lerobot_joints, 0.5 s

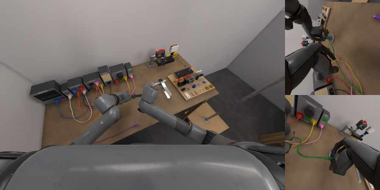R joints 13 22 -54 112 -12 -81 66, 485 -25 903, 6 2 -100, 100 -6 5, 0, tips 16 35 107, 24 53 109, 6 45 63, -14 43 57. L joints -11 35 -38 134 1 -61 -25, 436 134 922, 46 31 -83, -46 89 8, 14, tips 20 -26 124, 25 -68 125, 6 -45 116, -12 -33 68. Torso joints 745. Base. Head 0 58. Camera 119 0 1485, 53 0 -85, 0 -100 0
{"right_j1.pos": 13.4, "right_j2.pos": 22.2, "right_j3.pos": -54.2, "right_j4.pos": 111.8, "right_j5.pos": -11.9, "right_j6.pos": -81.5, "right_j7.pos": 65.6, "right_grip.pos": 0, "right_thumb_x.pos": 15.7, "right_thumb_y.pos": 35.1, "right_thumb_z.pos": 106.5, "right_index_x.pos": 24.5, "right_index_y.pos": 53.1, "right_index_z.pos": 108.7, "right_middle_x.pos": 5.6, "right_middle_y.pos": 45.0, "right_middle_z.pos": 63.4, "right_ring_x.pos": -13.6, "right_ring_y.pos": 42.8, "right_ring_z.pos": 56.7, "left_j1.pos": -11.1, "left_j2.pos": 34.9, "left_j3.pos": -37.7, "left_j4.pos": 133.7, "left_j5.pos": 1.2, "left_j6.pos": -60.6, "left_j7.pos": -24.9, "left_grip.pos": 14, "left_thumb_x.pos": 19.9, "left_thumb_y.pos": -26.5, "left_thumb_z.pos": 124.1, "left_index_x.pos": 25.4, "left_index_y.pos": -67.8, "left_index_z.pos": 124.6, "left_middle_x.pos": 5.6, "left_middle_y.pos": -45.4, "left_middle_z.pos": 115.8, "left_ring_x.pos": -12.4, "left_ring_y.pos": -32.9, "left_ring_z.pos": 67.9, "t1.pos": 744.8, "forward.pos": 0.0, "left.pos": 0.0, "turn_left.pos": 0.0, "pan.pos": -0.1, "tilt.pos": 58.1}

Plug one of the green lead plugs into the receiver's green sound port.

{"right_j1.pos": 26.2, "right_j2.pos": 26.5, "right_j3.pos": -52.2, "right_j4.pos": 108.3, "right_j5.pos": 15.0, "right_j6.pos": -66.2, "right_j7.pos": 37.9, "right_grip.pos": 0, "right_thumb_x.pos": 18.7, "right_thumb_y.pos": 45.7, "right_thumb_z.pos": 101.7, "right_index_x.pos": 23.5, "right_index_y.pos": 42.4, "right_index_z.pos": 101.7, "right_middle_x.pos": 5.6, "right_middle_y.pos": 45.1, "right_middle_z.pos": 63.6, "right_ring_x.pos": -13.5, "right_ring_y.pos": 42.7, "right_ring_z.pos": 56.8, "left_j1.pos": -11.3, "left_j2.pos": 31.4, "left_j3.pos": -40.9, "left_j4.pos": 129.7, "left_j5.pos": -21.5, "left_j6.pos": -51.8, "left_j7.pos": -23.7, "left_grip.pos": 15, "left_thumb_x.pos": 19.8, "left_thumb_y.pos": -26.4, "left_thumb_z.pos": 124.1, "left_index_x.pos": 25.5, "left_index_y.pos": -68.4, "left_index_z.pos": 125.1, "left_middle_x.pos": 5.6, "left_middle_y.pos": -45.5, "left_middle_z.pos": 116.0, "left_ring_x.pos": -12.2, "left_ring_y.pos": -33.0, "left_ring_z.pos": 67.9, "t1.pos": 744.8, "forward.pos": -0.1, "left.pos": 0.0, "turn_left.pos": 0.0, "pan.pos": -0.1, "tilt.pos": 58.1}
